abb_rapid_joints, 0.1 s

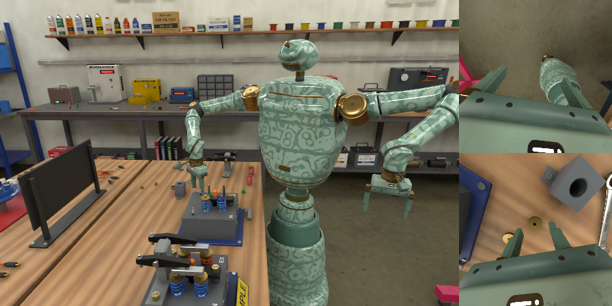R joints 68 67 -91 113 -135 82 36, 383 -330 46, 0 1 -100, -17 -98 -1, 52. L joints 41 112 -70 139 94 -64 70, 223 430 136, 0 0 -100, 30 -95 1, 110. Torso joints 355. Base. Camera 1199 555 661, -72 -60 -35, -64 77 -1
T_ROB_R: MoveAbsJ [68.2,67.0,-91.4,112.7,-134.8,82.0,36.1], vmax, fine, tool0;
T_ROB_R: g_MoveTo 52.4;
T_ROB_L: MoveAbsJ [40.9,111.8,-69.7,138.9,94.2,-64.3,69.6], vmax, fine, tool0;
T_ROB_L: g_MoveTo 110.0;
Set_torso [354.5];
Set_base [0.0,0.0,0.0];

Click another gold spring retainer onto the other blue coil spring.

T_ROB_R: MoveAbsJ [67.7,66.7,-91.5,112.2,-135.0,81.4,36.3], vmax, fine, tool0;
Set_base [-0.1,0.0,0.0];
